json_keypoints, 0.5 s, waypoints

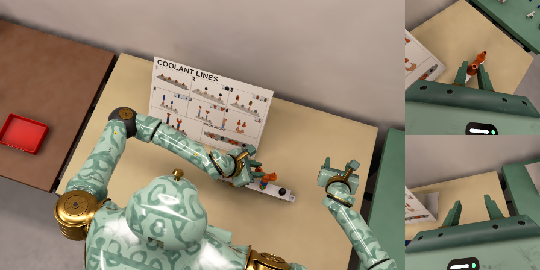R 475 -380 240, 77 2 -64, 3 -100 0, 53. L 393 -152 204, 36 -60 -72, -86 -51 0, 24. Base. Camera -109 -152 1663, 36 13 -93, 32 -95 -1
{"right": {"points": [382.7, -382.5, 317.0, 473.8, -343.8, 240.0, 475.9, -416.5, 240.3]}, "left": {"points": [350.2, -80.7, 290.5, 374.4, -163.4, 204.1, 411.8, -141.1, 204.2]}, "base": [0.0, 0.0, 0.000]}

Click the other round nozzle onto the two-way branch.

{"right": {"points": [382.5, -381.9, 317.3, 473.6, -343.1, 240.3, 475.8, -415.8, 240.7]}, "left": {"points": [353.3, -87.0, 265.2, 387.6, -163.5, 178.8, 404.8, -153.3, 178.9]}}
